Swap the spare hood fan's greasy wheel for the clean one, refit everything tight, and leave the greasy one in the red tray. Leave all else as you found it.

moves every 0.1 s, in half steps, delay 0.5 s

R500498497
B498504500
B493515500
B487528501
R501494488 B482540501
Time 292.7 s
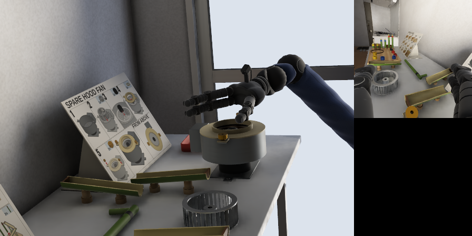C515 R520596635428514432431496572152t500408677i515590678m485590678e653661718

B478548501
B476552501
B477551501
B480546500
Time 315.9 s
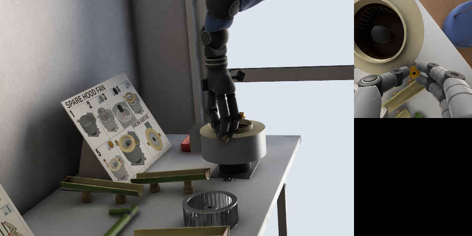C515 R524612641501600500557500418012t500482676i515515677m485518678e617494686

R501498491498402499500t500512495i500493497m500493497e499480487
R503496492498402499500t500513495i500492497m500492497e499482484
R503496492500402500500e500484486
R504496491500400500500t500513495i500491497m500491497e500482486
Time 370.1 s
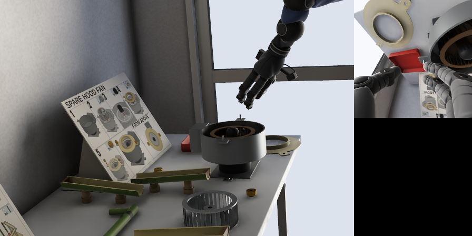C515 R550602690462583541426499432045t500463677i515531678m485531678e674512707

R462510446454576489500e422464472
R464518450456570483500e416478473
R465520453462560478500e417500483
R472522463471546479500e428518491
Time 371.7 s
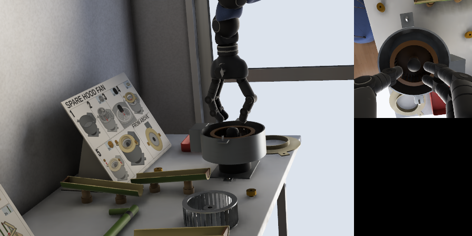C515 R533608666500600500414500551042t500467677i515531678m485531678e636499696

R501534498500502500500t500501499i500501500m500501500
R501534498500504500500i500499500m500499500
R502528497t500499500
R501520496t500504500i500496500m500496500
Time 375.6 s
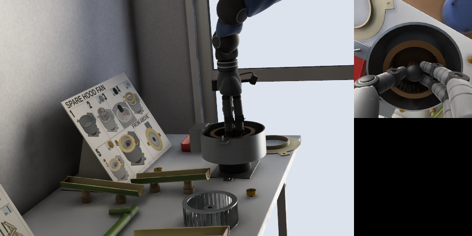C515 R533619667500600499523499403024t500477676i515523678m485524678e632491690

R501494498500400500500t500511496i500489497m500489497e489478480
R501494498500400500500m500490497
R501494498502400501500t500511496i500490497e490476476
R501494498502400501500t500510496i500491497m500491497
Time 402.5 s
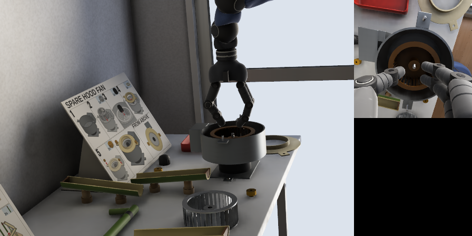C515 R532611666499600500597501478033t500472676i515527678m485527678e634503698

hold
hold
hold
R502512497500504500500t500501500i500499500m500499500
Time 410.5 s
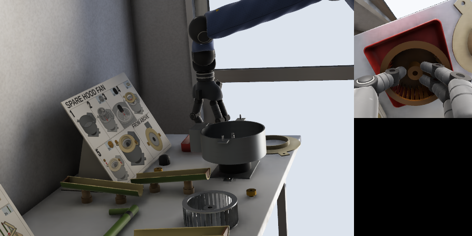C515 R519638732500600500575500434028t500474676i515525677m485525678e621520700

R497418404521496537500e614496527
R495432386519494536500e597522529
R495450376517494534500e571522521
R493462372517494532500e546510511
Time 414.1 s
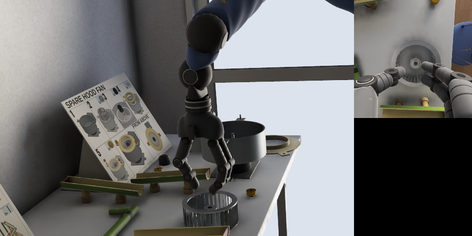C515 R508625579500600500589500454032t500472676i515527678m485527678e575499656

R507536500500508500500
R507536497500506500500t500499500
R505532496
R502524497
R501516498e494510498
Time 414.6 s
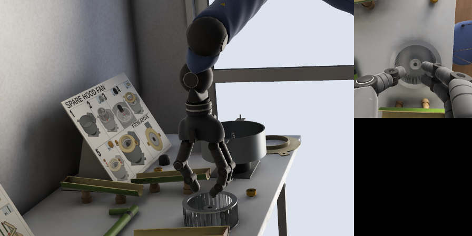C515 R508628579500600500588500452030t500473676i515526678m485527678e574503657

R501512498
R502508497t500504500i500497500m500497500
R501506498500498500500t500505500i500496500m500496500
R501508498500496500500i500501500
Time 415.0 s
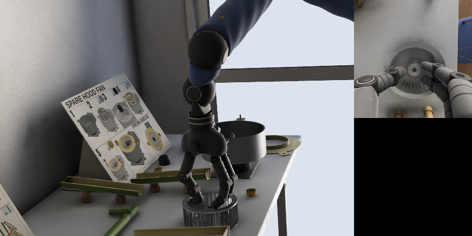C515 R509636579500600500586500449030t500473676i515525678m485526678e572508658

R500508497500494500500t500503499i500498500
R500508497502494501500t500513495i500490497m500490497
R501506498502494501500t500522490i500482494m500482494
Rt500522490i500481493m500481493
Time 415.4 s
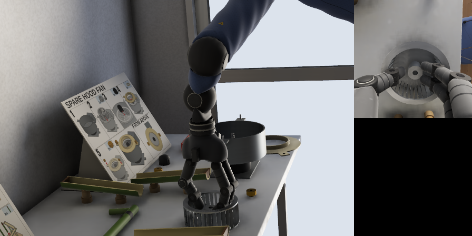C515 R509638579500600500586500449027t500475676i515524678m485525678e571508658

R501500498500498500500t500522490i500481493m500480493
R501494498t500521491i500482494m500481494
R501488498i500483494m500482494
R501480496t500520491
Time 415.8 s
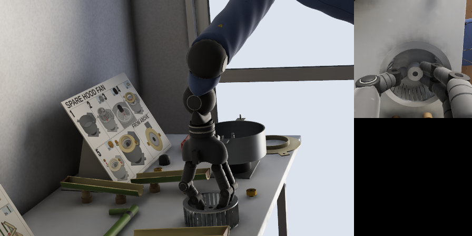C515 R509640579501600500588499453020t500480675i515522677m485523677e570509657

R501466496t500519492i500484494m500483494
R500460497i500485494m500484494
R501470498t500518493i500486495
Rt500517493m500485495
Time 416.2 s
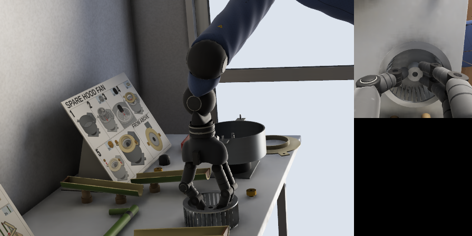C515 R509640579501600500589499454018t500480675i515520677m485522677e571508657

R500496497
hold
hold
hold
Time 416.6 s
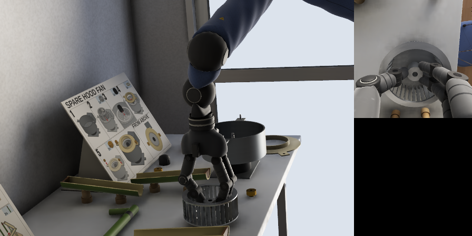C515 R509633579500600500589499454018t500480675i515520677m485522677e573505657

R502496497t500516494i500487495m500486495
hold
hold
hold
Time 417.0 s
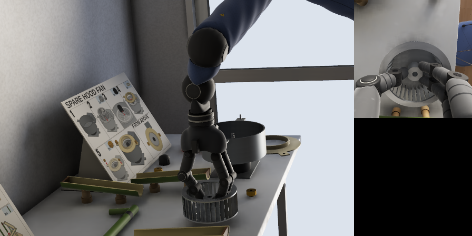C515 R509633579501600500589499454018t500480675i515520677m485522677e573505657

R505472511502498501500
R509446529e536466518
R515420548500496500500e558450529
R518410562500494500500t500515494i500488495m500487495e569450537
R520406575500492500500e579454541
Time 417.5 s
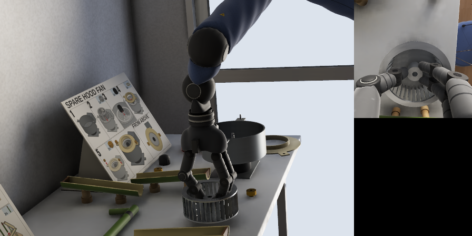C515 R509633579501600500589499454019t500480675i515520677m485522677e573505657

R521416584500492500500e580460542
R523426592501490498500e580466542
R527434597501490498500e580474542
R528448603501490498500e580482542
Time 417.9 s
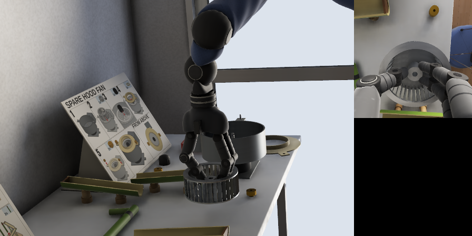C515 R512618589500600500590500457019t500480675i515520677m485522677e584495663

R530458610501490498500e578490543
R529472611501490498500e573498542
R529482614501490498500e570504543
R531496615503492500500e566512542
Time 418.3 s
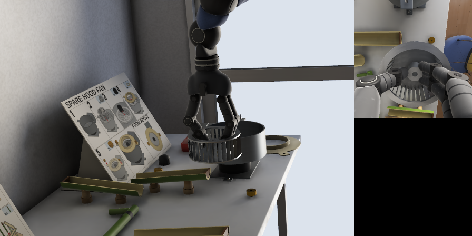C515 R517603609499600500593500463019t500480675i515520677m485522677e603487672

R531508612503492500500e560518540
R530522610503492500500e553526540
R529530604503494500500e545530537
R524532583503496500500e534528531
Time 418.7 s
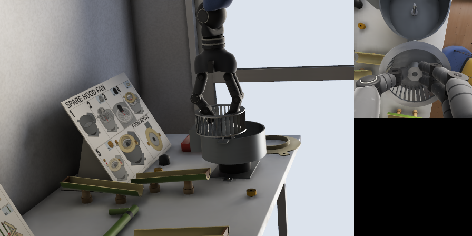C515 R523596634500600499596500471019t500480675i515520677m485522677e620486682

R517526559503496500500e521524522
R508514527e509514511
Re499506504
hold
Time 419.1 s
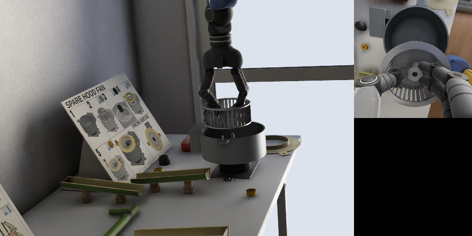C515 R530601658500600499597500476019t500480675i515520677m485522677e632491690

hold
R501506498
R501516498
R500526497
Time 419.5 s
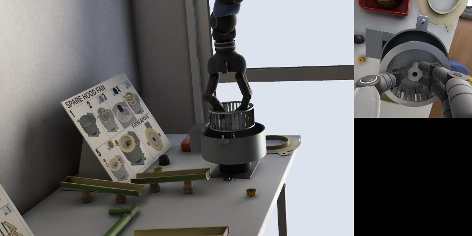C515 R532605666500600500597500478019t500480675i515520677m485522677e635494693

R500526497
R501522496
R502516497
R502514497
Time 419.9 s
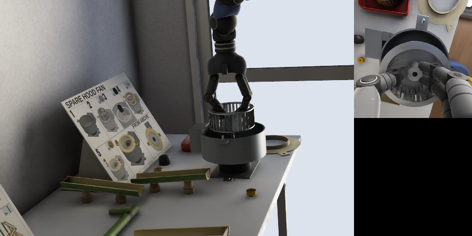C515 R532607666500600501597500478019t500480675i515520677m485522677e635495693

R500516497e497512505
R500522497e494514505
R501526498e494518508
R501528498e494518508
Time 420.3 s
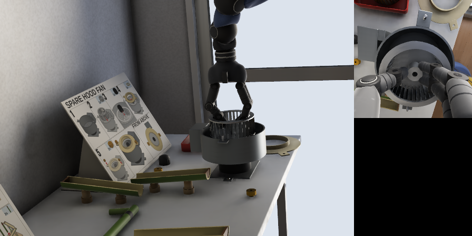C515 R532613666500600501597500478019t500480675i515520677m485522677e633498695

R501528498e494520508
R501522496e493518507
R502516497e495514507
R502510497499500502500e501510506
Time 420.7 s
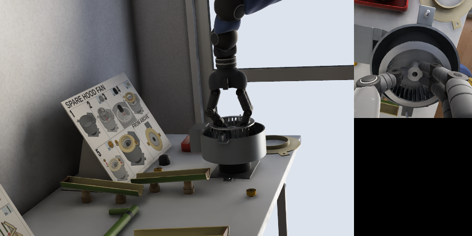C515 R532618666500600501597500478019t500480675i515520677m485522677e632500696

R501508496
Rt500516493i500487495m500486495
R500504497
Rt500517493i500486495m500485495
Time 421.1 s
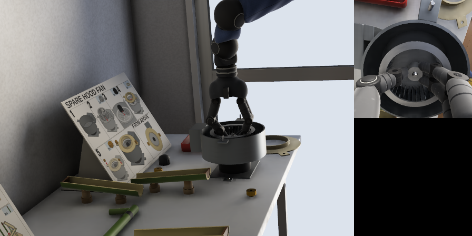C515 R532624666500600501597500478019t500480675i515520677m485522677e631503697

Ri500485495
Rt500513495i500488496m500488496
R501502496500498500500t500505499i500496499m500496499
R501500496500496500500t500499500i500501500m500501500
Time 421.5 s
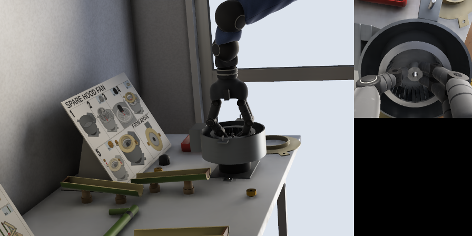C515 R532625666500600500597500478018t500480675i515520677m485522677e631503697

R501498496500496500500t500498500i500502500m500502500
R501492496500494500500t500498500i500502500m500502500
R502472497
R501448496502498504500t500497500i500503500m500504500
R500428497510496514500t500489500i500510500m500509500
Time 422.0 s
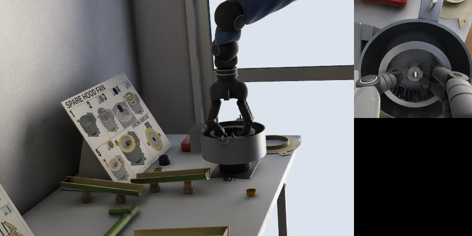C515 R532624666500600500598500479020t500479676i515521677m485522677e631503697

R494424501519492526500t500490501i500509501m500508501
R476426510527486538500t500492501e564476503
R452434520535478547500e557486506
R426452531541472546500t500498500e531526522
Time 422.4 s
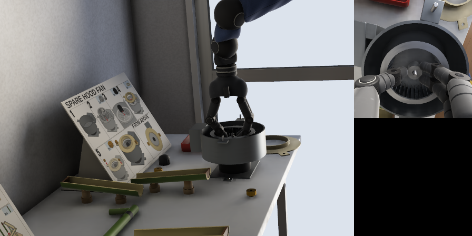C515 R532619666499600500598501482024t500477676i515523677m485525677e633500696

R407470542543468540500i500501500e506548529
R395492551542464527500e477544518
R390504552538462515500e459530505
R388522551528462495500e436522494
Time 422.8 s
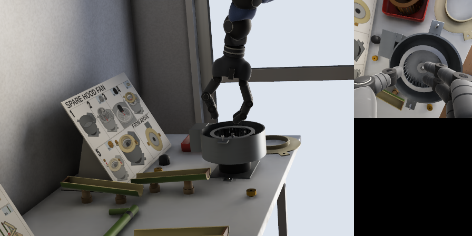C515 R526604669473595517596528495042t500467676i515532678m485532678e645495696

R393538551518462478500e414520483
R404560545505462462500e390520471
R422580538493464451500e370526459
R447586526484470447500
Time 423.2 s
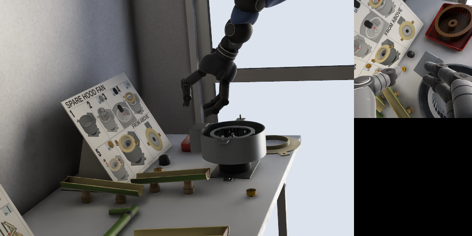C515 R504601680449580531585543529044t500466676i515532678m485532678e640501699

R466584517478474448500
R481574509478480452500e368568448
R490562503479486461500e379574449
R497538498486494475500e417554461
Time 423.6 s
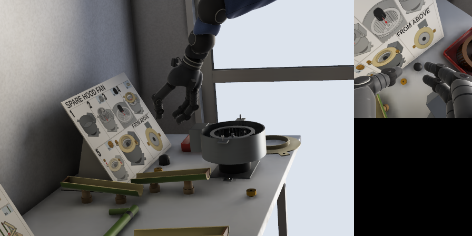C515 R484614690464590522582520554044t500466676i515533678m485532678e617504692

hold
R502496497501500498500
hold
R500500497t500503500i500498500m500498500
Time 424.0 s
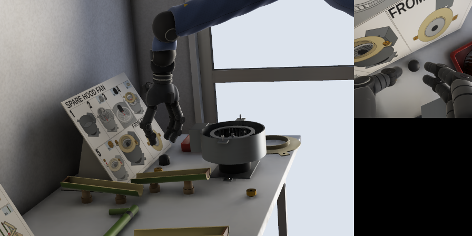C515 R479631692496600502576502565044t500466676i515533678m485532678e590516681

R501512498500502500500t500504499i500496499m500496499
R502524497500504500500t500502500i500498500m500498500
R502532497500506500500t500504499i500496499m500495499
R501532496502506501500t500500501i500500501m500500501
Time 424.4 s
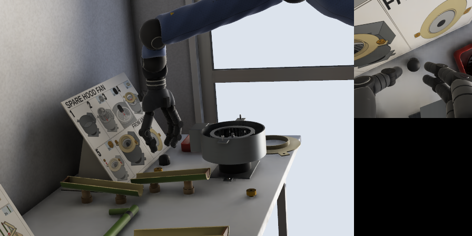C515 R479633692500600500575500566044t500466676i515533678m485532678e586518679

R502528497m500501500
R502522497t500501501i500498501m500498501
R501514498500500500500t500505500i500495500m500495500
R500508497i500494500
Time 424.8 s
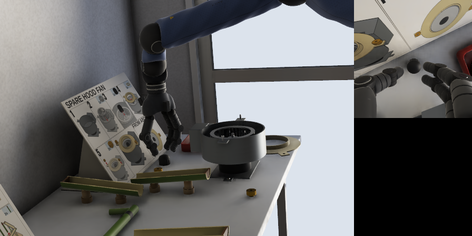C515 R479638692500600500577500564038t500469676i515530678m485530678e586521680

R500502497500498500500t500505500i500494500m500494500
R501498498500496500500t500503499i500497499m500497499
R501498498500494500500t500510496i500492497m500492497
R502498497500494500500t500515495i500489496m500489496
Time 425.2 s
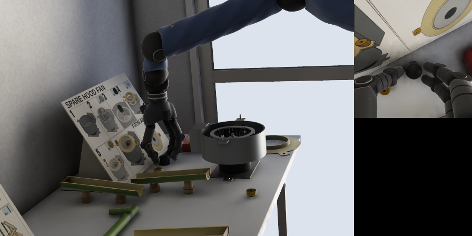C515 R479644692500600500578500563034t500471677i515528679m485528679e585524681

R502494497t500513495
R501490498t500514495i500489496m500489496
R500484497i500488496m500488496
R501480496
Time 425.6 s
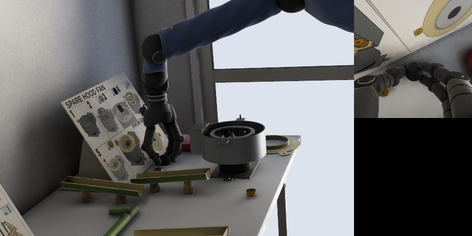C515 R479644692500600500576500565026t500475676i515524678m485523678e585525680

R502472497t500514495
R501468498
R501474498
hold
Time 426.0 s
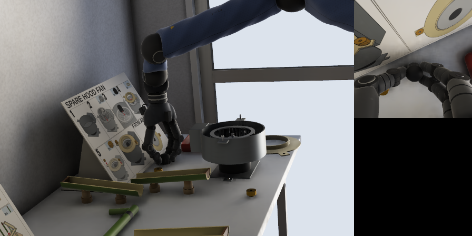C515 R479643692500600500575500566023t500477675i515523677m485522677e585524680

Rt500515495i500487496m500487496
R500498497
R501494496t500516494i500486495m500486495
R509470494500494500500
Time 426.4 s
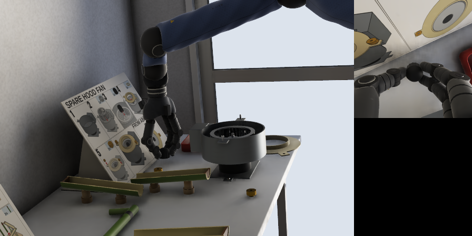C515 R479638692500600500575500566023t500477675i515523677m485522677e586521680

R518442488500488500500
R532410483502476501500
R545390475501466498500
R555384471500460497500
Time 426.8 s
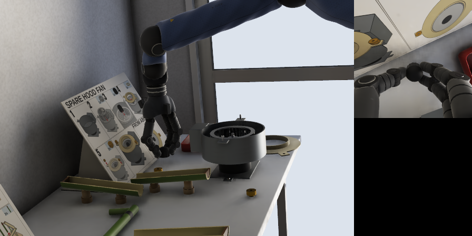C515 R479638692500600500575500566023t500477676i515523677m485522677e586521680

R561392465498454499500
R574402462498450499500e569424500
R584412457500450497500
R597430449500450497500
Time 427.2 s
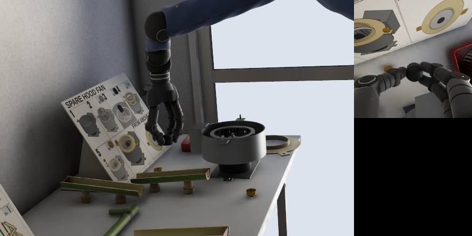C515 R486621689500600501563500578023t500477675i515522677m485522677e594508680

R605450445500450497500
R610476445498456496500
R608498444498462496500e580488525
R592516450498470496500e566500525
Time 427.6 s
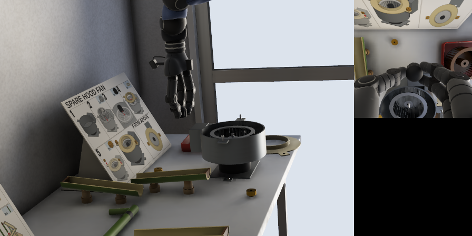C515 R501600681499600501532499595023t500477675i515522677m485522677e611491681

R568522463497480498500e544508521
R538516478497490498500
hold
hold
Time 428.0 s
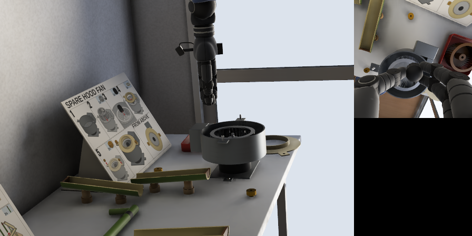C515 R524595670499600501500499600023t500477675i515522677m485522677e631484685

hold
R501512496
R501530496
R500544497
